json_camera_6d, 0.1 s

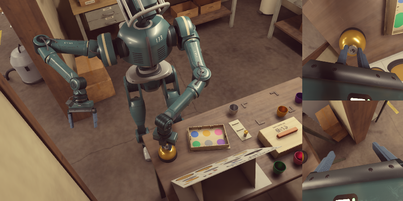R -334 123 1214, 6 97 22, -99 3 11, 110. L 78 232 1228, 11 66 74, 91 23 -34, 27. Base. Camera 1145, -11 -67 -74
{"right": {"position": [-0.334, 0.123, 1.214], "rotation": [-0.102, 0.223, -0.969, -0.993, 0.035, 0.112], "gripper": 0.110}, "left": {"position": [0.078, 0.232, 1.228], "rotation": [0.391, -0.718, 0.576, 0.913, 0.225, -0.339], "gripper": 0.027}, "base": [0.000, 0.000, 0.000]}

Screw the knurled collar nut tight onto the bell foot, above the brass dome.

{"right": {"position": [-0.334, 0.123, 1.214], "rotation": [-0.102, 0.224, -0.969, -0.993, 0.035, 0.112], "gripper": 0.110}, "left": {"position": [0.078, 0.232, 1.228], "rotation": [-0.014, -0.747, 0.665, 0.994, -0.084, -0.072], "gripper": 0.037}, "base": [0.000, 0.000, 0.000]}
